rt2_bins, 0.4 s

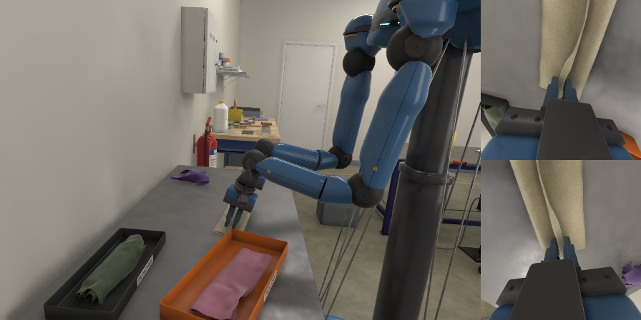R 470 -112 25, 28 -2 -96, 96 -7 28, 14. L 498 97 25, 27 -4 -96, -95 14 -28, 14. Base. Camera 418 998 469, 7 -97 -24, -100 -8 5

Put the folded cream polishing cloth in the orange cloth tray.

0 117 129 128 131 174 130 218 116 130 128 135 174 128 217 128 128 128
